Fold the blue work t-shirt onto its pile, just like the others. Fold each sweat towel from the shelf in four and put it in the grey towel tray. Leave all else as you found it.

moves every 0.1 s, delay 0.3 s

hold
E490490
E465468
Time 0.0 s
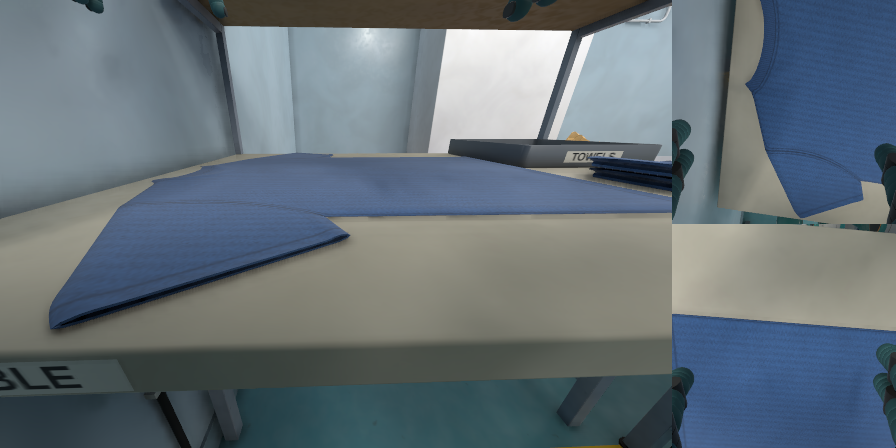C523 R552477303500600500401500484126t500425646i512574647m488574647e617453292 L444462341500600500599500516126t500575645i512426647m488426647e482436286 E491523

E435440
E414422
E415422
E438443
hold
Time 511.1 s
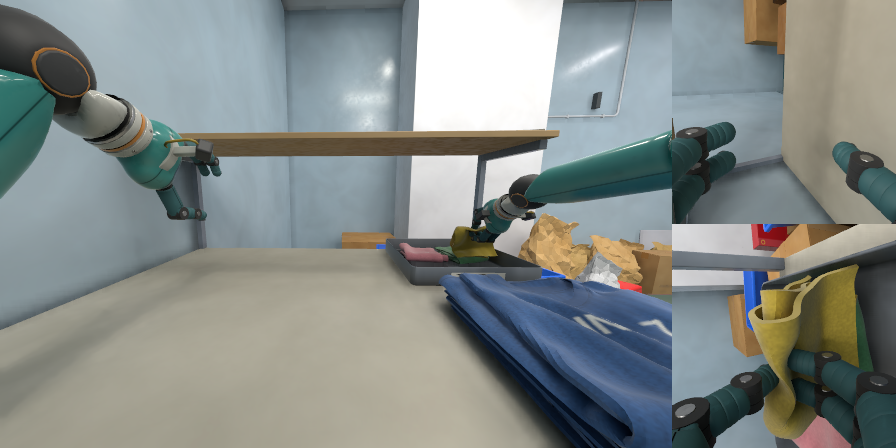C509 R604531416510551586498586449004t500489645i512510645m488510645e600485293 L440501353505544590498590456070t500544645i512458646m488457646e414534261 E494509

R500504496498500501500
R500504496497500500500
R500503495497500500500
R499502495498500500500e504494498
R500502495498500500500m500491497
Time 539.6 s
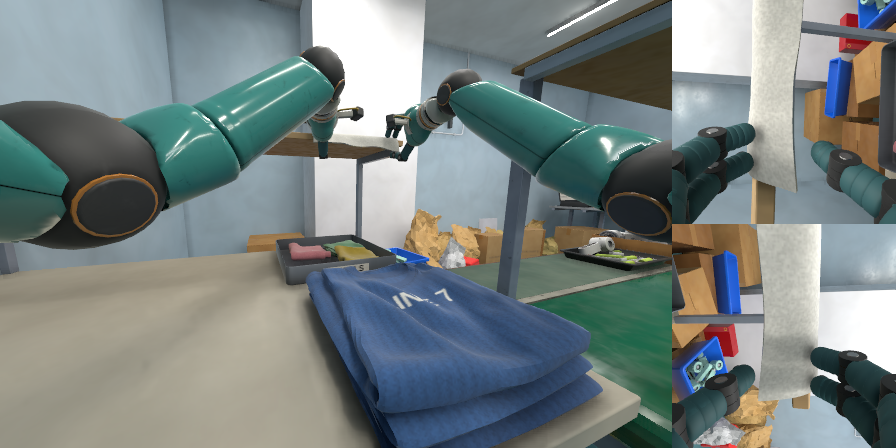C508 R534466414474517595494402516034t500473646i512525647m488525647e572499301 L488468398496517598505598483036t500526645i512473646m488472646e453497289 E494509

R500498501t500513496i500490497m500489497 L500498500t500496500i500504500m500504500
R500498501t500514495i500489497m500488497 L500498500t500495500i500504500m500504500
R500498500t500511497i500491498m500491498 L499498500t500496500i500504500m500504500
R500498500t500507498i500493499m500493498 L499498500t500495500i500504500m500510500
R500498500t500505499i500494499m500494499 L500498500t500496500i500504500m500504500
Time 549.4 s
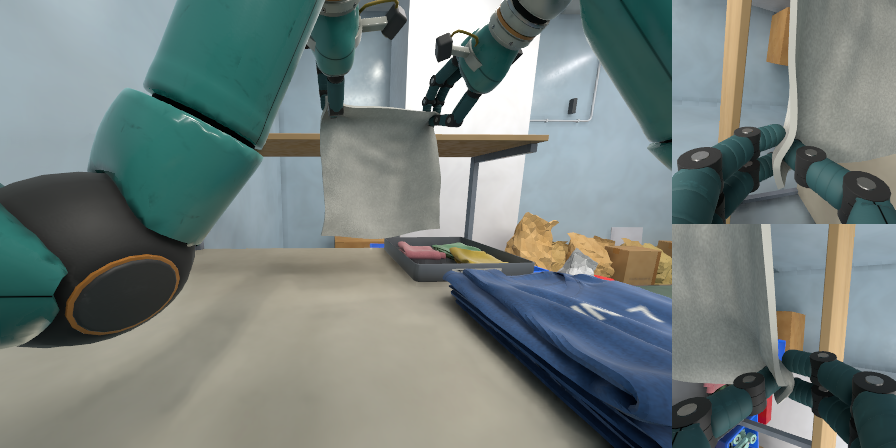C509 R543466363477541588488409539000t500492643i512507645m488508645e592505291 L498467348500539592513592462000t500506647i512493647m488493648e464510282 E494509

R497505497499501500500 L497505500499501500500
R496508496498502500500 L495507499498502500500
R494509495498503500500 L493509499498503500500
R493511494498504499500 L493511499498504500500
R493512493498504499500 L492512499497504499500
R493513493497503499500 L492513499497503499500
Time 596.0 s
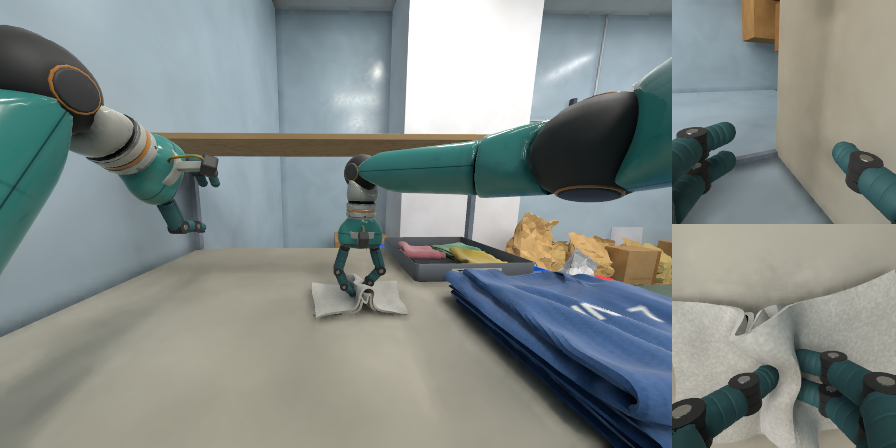C509 R509549362498600500400498498007t500488643i512513645m488512645e558491304 L440506350499544590501590456069t500544645i512458647m488457647e430542257 E494509

R500483500501500500500
R500483500501499500500
R501483500501495500500
R501484500502492499500
R501484500503491499500
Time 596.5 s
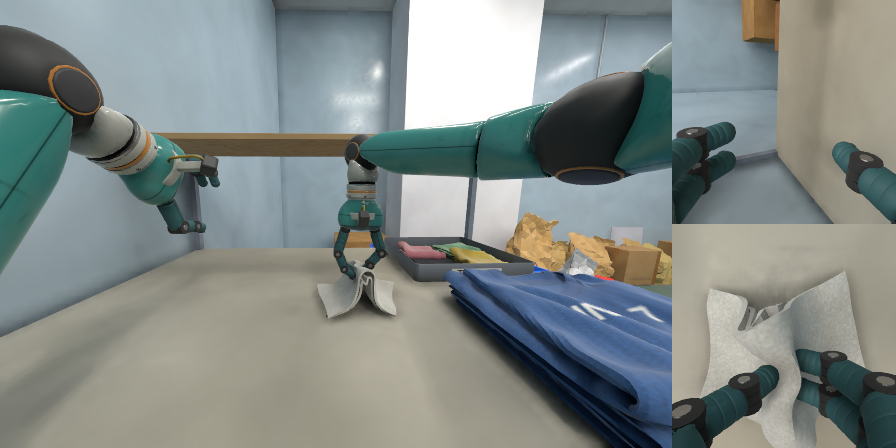C509 R509540362498600501400498497007t500488643i512513645m488512645e560486305 L440507350499544590501590456069t500544645i512458647m488457647e430542257 E494509

R501483501504490499500m500493498
R503482501504489499500
R503484501503489498500t500510496m500493498
R503486501503490498500i500491497
R503487501503490499500
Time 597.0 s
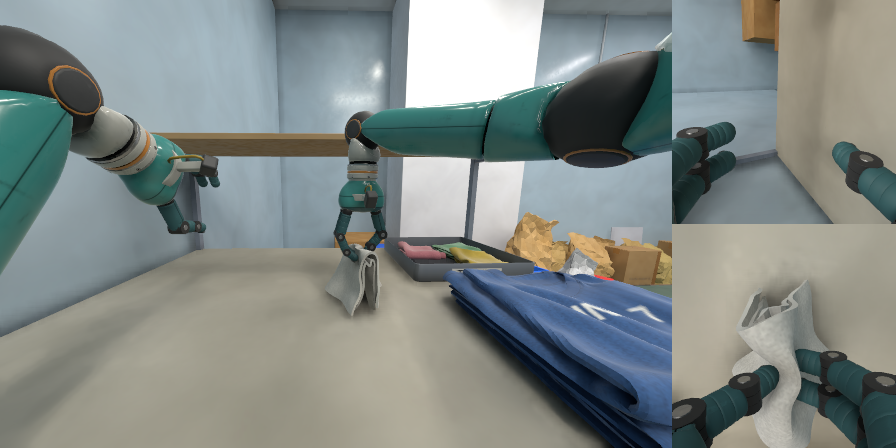C509 R510530362499600506402501480007t500488643i512513645m488512645e563482306 L440507350499544590501590456069t500544645i512458647m488457647e430542257 E494509

R503488501504489499500m500493497
R503489501504489499500
R504491502504490498500
R503493502504490498500
R503494502504489497500t500511496m500493498
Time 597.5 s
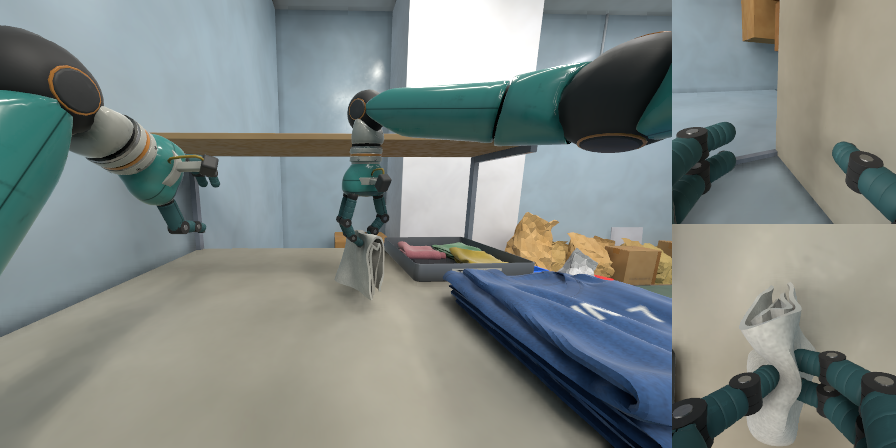C509 R511523363500599513408505461006t500489644i512513645m488511645e566479306 L440507350499544590501590456069t500544645i512458647m488457647e430542257 E494509

R504494502504490497500
R504494502504490497500i500491497e508493499
R505495503505490497500t500511495m500492497
R505494504505490497500i500490497
R505495503504490497500
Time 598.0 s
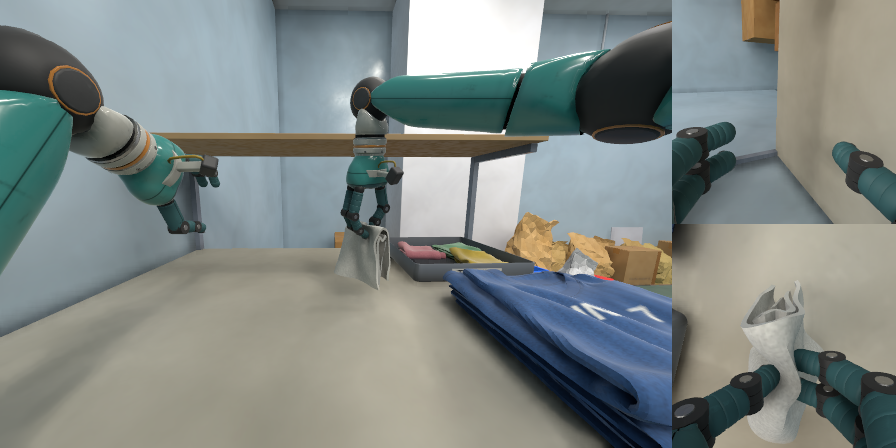C509 R513520364502598520417513445005t500489644i512513645m488511645e570476305 L440507350499544590501590456069t500544645i512458647m488457647e430542257 E494509

R505495504505490497500t500512495
R505496504505490497500
R506496504505490496500m500492497
R507496505505491496500
R506496505504490497500i500490496
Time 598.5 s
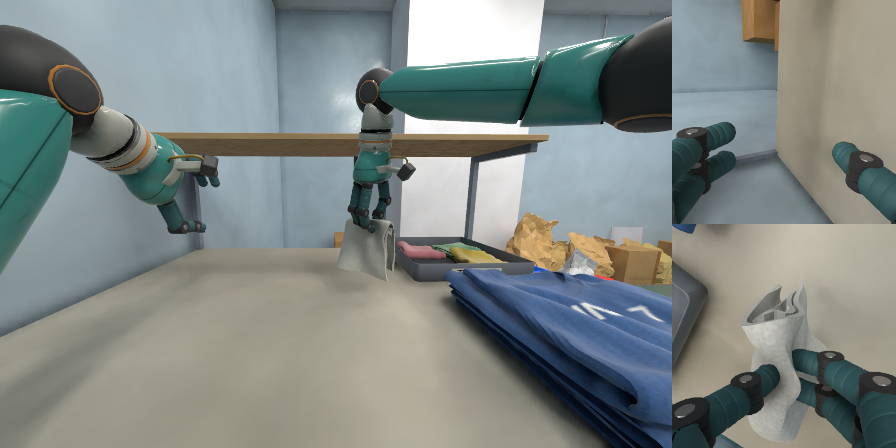C509 R516517367503595531432524431005t500489644i512512645m488510645e574475305 L440506350499544590501590456069t500544645i512458647m488457647e430542257 E494509

R506497506504490497500
R508497506505490497500
R508497506505490497500i500490497
R508498506505490497500
R508498507505490497500
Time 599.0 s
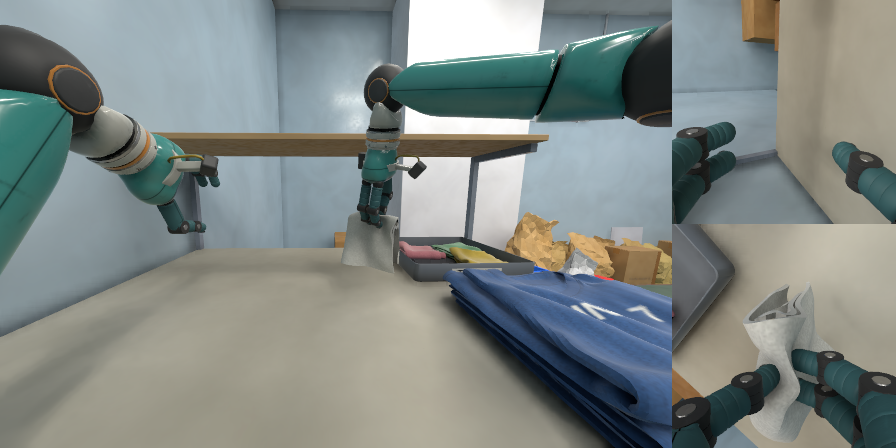C509 R520515370502592539447534423004t500489645i512511645m488510645e578474304 L440507350499544590501590456069t500544645i512458647m488457647e430542257 E494509

R509498507504490497500t500513494m500492497
R510498508505491497500
R510499509506491496500
R511499510507492495500
R513499512507492495500
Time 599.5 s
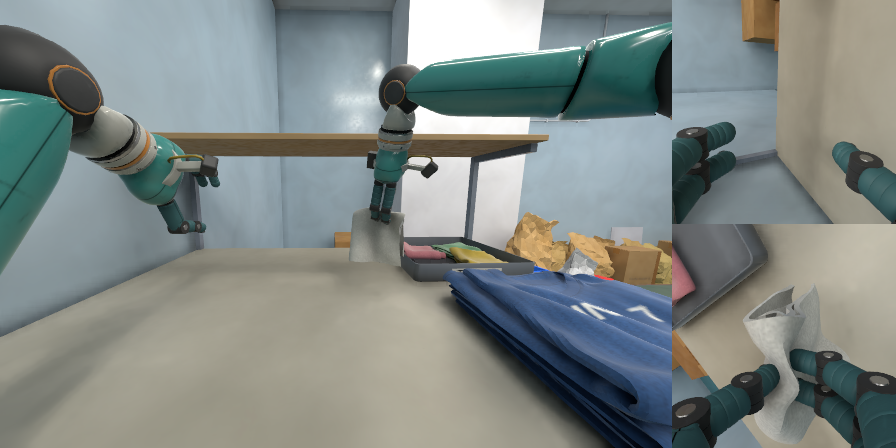C509 R524514374500589546462543418004t500489645i512511646m488509645e584473302 L440507350499544590501590456069t500544645i512458647m488457647e430542257 E494509

R516499514507493496500
R517499516507493496500
R518499517508492495500
R519499518508492495500
R520499520508493496500
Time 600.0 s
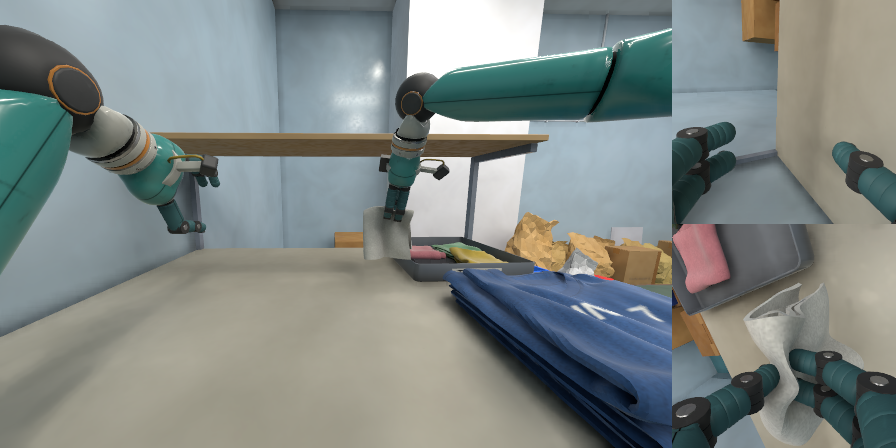C509 R532513381500582557478556420004t500489645i512511646m488509645e590474300 L440507350499544590501590456069t500544645i512458647m488457647e430542257 E494509

R521500520507493496500
R521500520507492495500
R520499520508493495500
R519500520508494496500
R519502520507497497500
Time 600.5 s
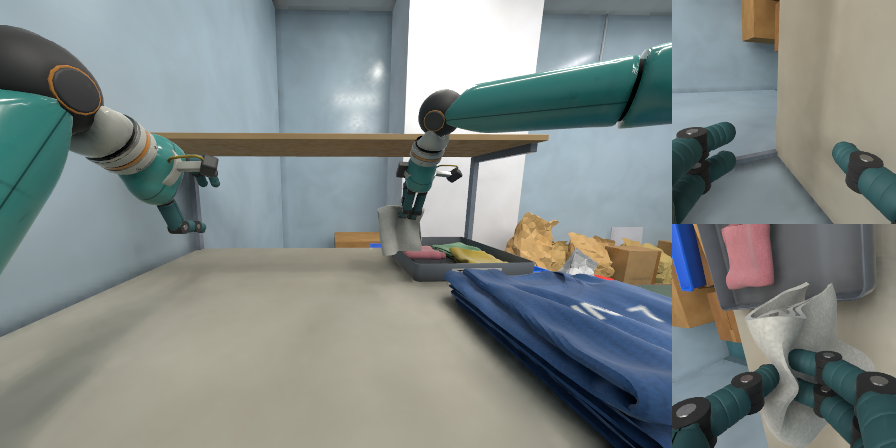C509 R542513392497574568494567426003t500489645i512511646m488509645e595475297 L440507350499544590501590456069t500544645i512458647m488457647e430542257 E494509

R520502520507499499500
R520503520507500499500
R520504520507501499500
R519506520507501499500
R519506520507501500500
